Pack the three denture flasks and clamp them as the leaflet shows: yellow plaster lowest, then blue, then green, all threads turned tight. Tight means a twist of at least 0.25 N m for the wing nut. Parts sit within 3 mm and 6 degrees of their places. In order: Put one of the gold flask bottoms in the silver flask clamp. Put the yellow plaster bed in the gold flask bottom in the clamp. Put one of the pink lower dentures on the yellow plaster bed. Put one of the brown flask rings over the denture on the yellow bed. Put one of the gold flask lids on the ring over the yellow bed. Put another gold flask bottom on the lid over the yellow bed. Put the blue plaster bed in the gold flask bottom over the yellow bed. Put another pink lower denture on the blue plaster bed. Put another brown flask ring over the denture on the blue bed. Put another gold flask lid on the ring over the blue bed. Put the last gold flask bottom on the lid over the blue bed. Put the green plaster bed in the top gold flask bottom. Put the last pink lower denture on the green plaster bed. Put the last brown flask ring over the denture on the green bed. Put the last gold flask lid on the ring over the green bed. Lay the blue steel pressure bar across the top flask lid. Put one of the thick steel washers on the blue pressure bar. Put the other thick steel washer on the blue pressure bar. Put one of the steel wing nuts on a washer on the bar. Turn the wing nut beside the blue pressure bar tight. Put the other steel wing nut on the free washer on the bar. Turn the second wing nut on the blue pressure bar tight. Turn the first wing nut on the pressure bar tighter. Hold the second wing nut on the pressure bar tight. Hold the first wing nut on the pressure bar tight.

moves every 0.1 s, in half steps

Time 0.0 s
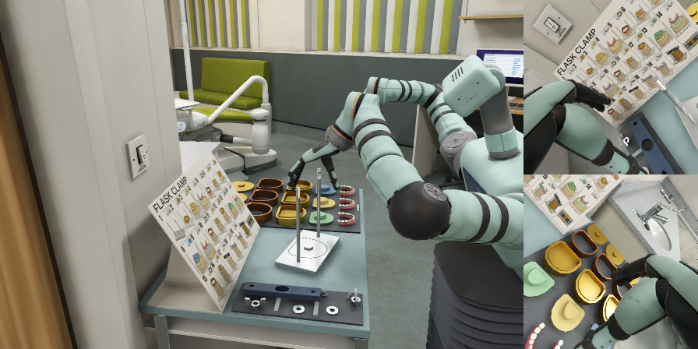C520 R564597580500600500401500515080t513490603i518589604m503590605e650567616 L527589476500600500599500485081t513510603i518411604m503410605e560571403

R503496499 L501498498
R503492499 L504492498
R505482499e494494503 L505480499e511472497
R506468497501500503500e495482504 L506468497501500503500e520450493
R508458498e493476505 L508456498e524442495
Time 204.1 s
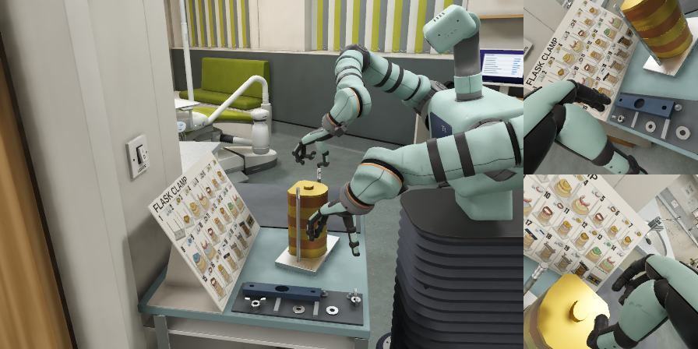C520 R529590512498600501412498547021t513516591i514563591m506536563e568527572 L532603436499600500571501430081t513510603i518411604m503410605e615538400

R499462502e519452490 L499462502e499484490
R502462501e518456489 L503462502e499484490
R503460502e518456489 L503460502e499484490
R501464503e516458488 L501462503e496488491
R500476504498500499500e511466488 L501474503e494494490
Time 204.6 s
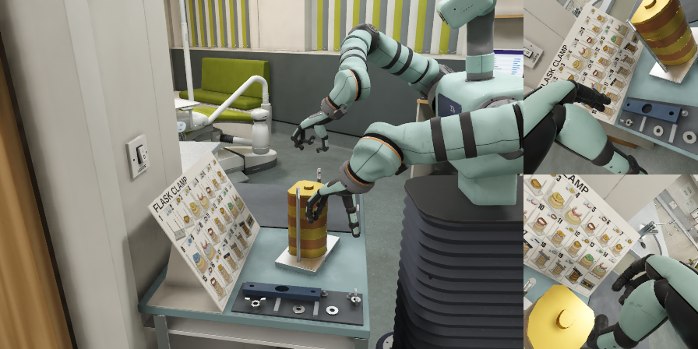C520 R528579512498600501412498547021t513516591i514563591m506536563e574513569 L532593436499600500571501430081t513510603i518411604m503410605e615532397

Re507480492 L501490503501500498500
R501498503
hold
hold
R503494502 L503494502
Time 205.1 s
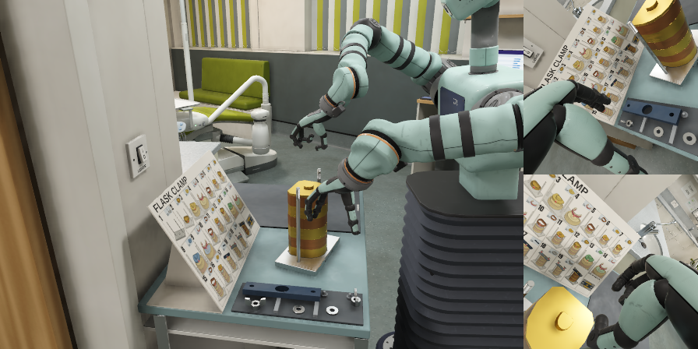C520 R528579513499600500412499547021t513516591i514563591m506536563e575511569 L531592436500600501571500430081t513510603i518411604m503410605e614532397

R505494503 L503492502t500498501i500502501m500502500
R507484516 L499482506499502502500t500493501i500507501m500508500
R509474533500498500500 L492472514497506501500t500489501i500511501m500512500
R513478563500490500500 L480478530498514499500t500493500i500511500m500511500
R515488590500480500500 L469492542498522496500t500495500i500504500m500505500
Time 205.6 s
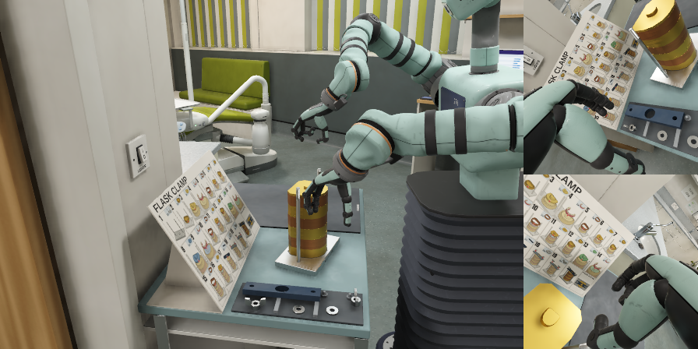C520 R530575520498600500410498544021t513516591i514563591m506536563e575507577 L529589439500600500567500426067t513501605i518422605m504421605e611536396

R518502605501474498500 L463510548495528497500t500499500m500501500
R521512609501470498500 L463528548494532499500t500491501i500504501m500503500
R521524604501468498500 L470542540494534499500t500498500i500501500m500502500
R521534600501468498500 L476550534494534499500t500494500i500503500
R520544597501468498500 L479554529494534499500t500487500i500508500m500505500
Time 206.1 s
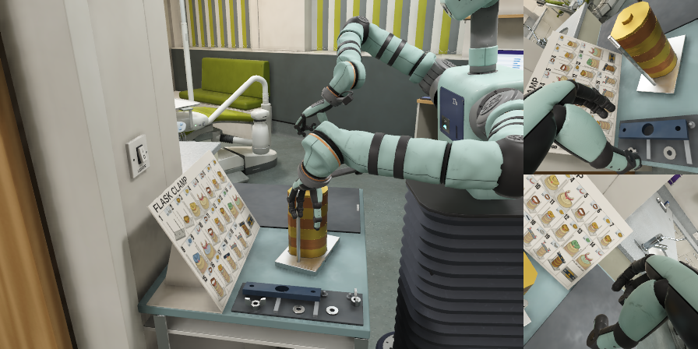C520 R534581548498600500401499517021t513516591i514563591m506536563e578510612 L519598450503600494541494409059t513496605i518425606m504425605e592554402

R520552594501468498500 L481556526494534499500t499500500i500499500m500501500
R520554594501468498500 L482560527494534499500t500504500m500499500
R519552596501468498500 L483560525493534500500i500495499
R520548597500468500500 L483558525493534500500
R520544597500468500500 L482558524493534500500
